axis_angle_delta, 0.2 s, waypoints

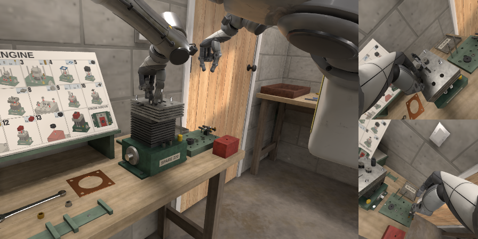R 592 -247 352, 0 0 -100, 100 -1 0, 11, tips 15 31 134, 17 70 135, 7 47 80, -11 44 71. L 611 15 256, 0 1 -100, -97 24 1, 9, tips 16 -32 135, 17 -68 135, 7 -47 72, -11 -43 64. Base. Camera 42 512 422, 64 -71 -29, -73 -68 6

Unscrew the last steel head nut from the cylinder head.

right position: 0.0 0.0 0.0; rotation: -0.99 0.12 -0.06 0.1; gripper: 1.0; thumb: 0.0 0.1 0.0; index: 0.0 0.0 0.0; middle: 0.0 0.0 0.0; ring: 0.0 0.1 -0.1
left position: 0.1 0.1 0.0; rotation: -0.02 0.01 -1.00 41.4; gripper: 0.5; thumb: 0.1 -0.5 0.0; index: 0.0 0.4 0.0; middle: -0.1 0.0 0.8; ring: 0.0 0.0 0.7
base: 0.0 0.0 0.0
